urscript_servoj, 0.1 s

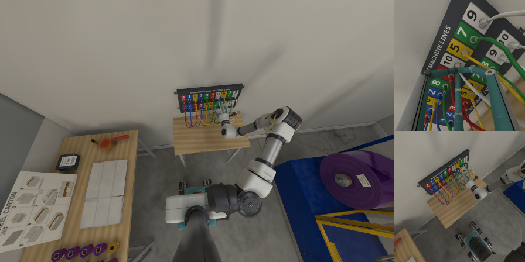R joints -66 143 12 111 -28 -72 -22, 711 -245 284, 99 4 -11, -11 0 -99, 2, tips 0 -10 200, 7 1 196, -6 -1 195. Torso joints 432. Base. Camera 44 -14 1136, 44 -4 -90, -9 -100 0
servoj([-1.1541, 2.4939, 0.2048, 1.9428, -0.4836, -1.2549, -0.3920])
rq_move(251)
set_thumb([0.000, -0.010, 0.200])
set_index([0.007, 0.001, 0.196])
set_middle([-0.006, -0.001, 0.195])
set_torso([0.432])
set_base([0.000, 0.000, 0.0000])

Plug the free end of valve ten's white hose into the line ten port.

servoj([-1.1593, 2.4827, 0.2122, 1.9464, -0.4924, -1.2630, -0.4022])
rq_move(239)
set_thumb([0.000, -0.008, 0.199])
set_index([-0.012, -0.006, 0.188])
set_middle([0.011, -0.006, 0.188])
set_torso([0.433])
set_base([0.000, 0.000, 0.0001])
